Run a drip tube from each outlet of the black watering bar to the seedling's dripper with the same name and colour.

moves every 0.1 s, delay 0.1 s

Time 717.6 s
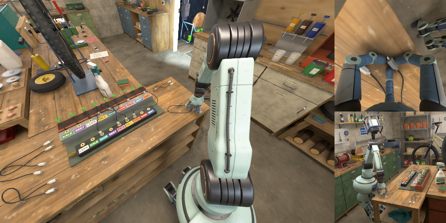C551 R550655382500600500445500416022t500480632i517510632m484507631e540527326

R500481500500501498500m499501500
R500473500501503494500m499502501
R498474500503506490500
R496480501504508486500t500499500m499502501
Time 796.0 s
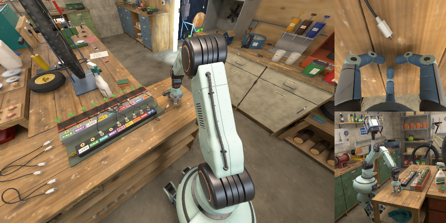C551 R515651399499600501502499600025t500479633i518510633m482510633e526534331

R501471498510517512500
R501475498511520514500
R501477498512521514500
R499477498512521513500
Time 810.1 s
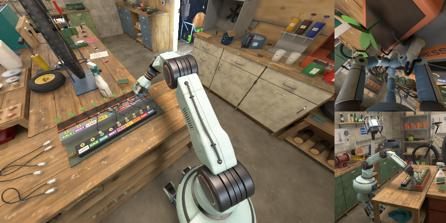C551 R446633398439573471561521424000t500492633i505504630m493507634e511553341

hold
Rt500507493i493495494m511490489
Rt500496498i503501500m500497496
Rt500488501i511506503m491502499
Rt500487502i513507504m489504500
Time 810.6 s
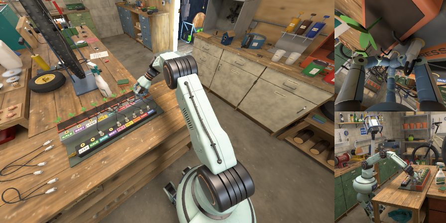C551 R446634397439573470561521424002t500491631i506504629m492507632e511553341

Rt500486503i513507504m488504501
Rt500487502i510506502m494502500
Rt500488502i507504501m498501500
Rt500488502
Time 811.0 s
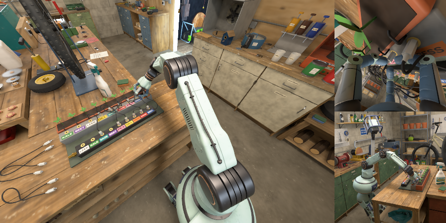C551 R447634397438573471561521424023t500483630i517510632m481510632e511553341

Rt500489503m501500500
R497502501t500489504i505503502
R497501501
R497500502t500493504i504503502
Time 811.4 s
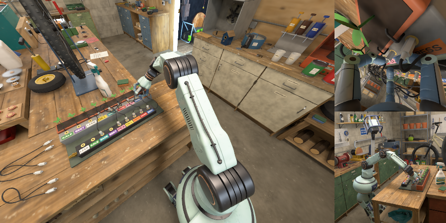C551 R447634397439573471561521423025t500480630i519510632m482510632e511553341

R499493502t500501501i498500499m503498498
R503484503t500505499i493496496m507496496
R515478507t500509496i489494493m510494494
R527476511t500500501i500500502m497502502
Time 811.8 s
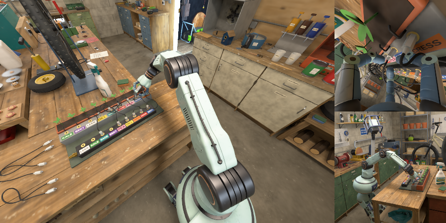C551 R447631398439573471561520423023t500480632i518510631m485509631e513552340

R533473513
R534473512
R530472511m497502502
R525471510
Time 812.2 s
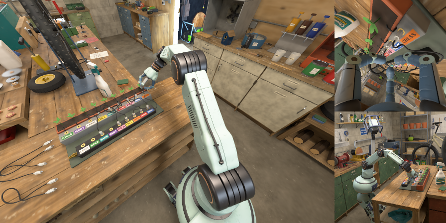C551 R460619403439573470561520424023t500480632i517510632m483510632e519549340

R516475507
R509482504
R503492501
R501498500
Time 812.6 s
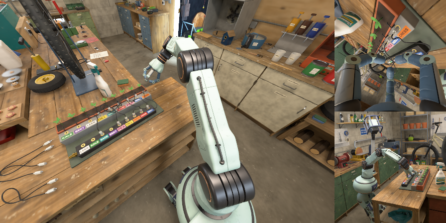C551 R468608406439573470561520424025t500480633i517510633m482510633e523547341

hold
hold
R495495492
R491489484
R487483477
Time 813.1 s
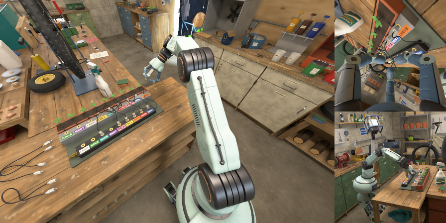C551 R468607405439573470561520424025t500480633i517510633m482510633e523546339

R486482475
R489486480
R493491487
R497496494
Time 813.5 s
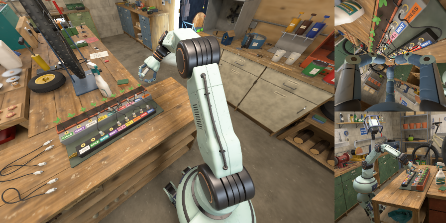C551 R463601396439573470561520424025t500480633i517510633m482510633e522536332

hold
R500500500
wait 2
B500502500
B500504500
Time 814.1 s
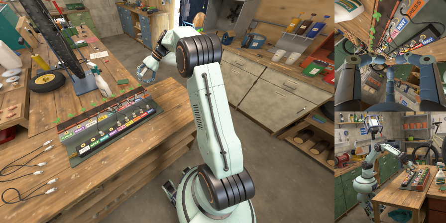C551 R462599394439573470561520424025t500480633i517510633m482510633e521535330

B500507500
B500510500
B500513500
B500516500
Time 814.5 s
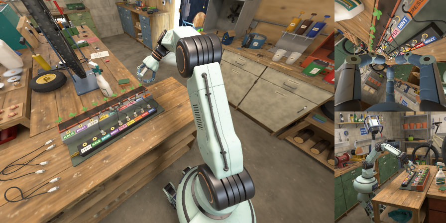C551 R462600394439573470561520424025t500480633i517510633m482510633e520535330

B500519500
B500521500
B500524500
B500526500
